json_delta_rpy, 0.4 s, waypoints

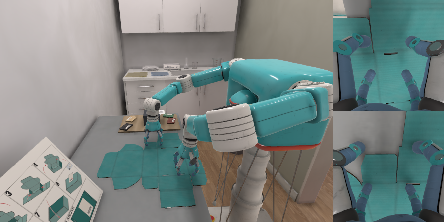R 536 -111 827, 0 0 -100, -73 68 0, 91, tips 0 -52 123, 52 0 123, 0 52 123, -51 0 123. L 391 150 848, 12 1 -99, 67 74 8, 70, tips 0 42 123, 42 0 123, 0 -42 123, -42 0 123. Base. Camera 477 745 1374, -2 -92 -40, -100 2 -1

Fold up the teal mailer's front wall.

{"right": {"position": {"x": -5.8, "y": 34.3, "z": 0.1}, "rotation": {"roll": 0.0, "pitch": 0.0, "yaw": 0.1}, "grip": 0.71, "thumb": {"thumb_x": 0.0, "thumb_y": -0.9, "thumb_z": -0.3}, "index": {"index_x": -0.4, "index_y": 0.0, "index_z": 0.0}, "middle": {"middle_x": 0.0, "middle_y": -0.7, "middle_z": 0.2}, "ring": {"ring_x": -0.4, "ring_y": 0.0, "ring_z": 0.0}}, "left": {"position": {"x": -62.3, "y": -59.9, "z": -9.6}, "rotation": {"roll": 0.4, "pitch": -11.4, "yaw": 0.1}, "grip": 0.55, "thumb": {"thumb_x": 0.0, "thumb_y": -0.3, "thumb_z": 0.0}, "index": {"index_x": -0.2, "index_y": 0.0, "index_z": 0.0}, "middle": {"middle_x": 0.0, "middle_y": -0.5, "middle_z": -0.2}, "ring": {"ring_x": 0.2, "ring_y": 0.0, "ring_z": -0.1}}}
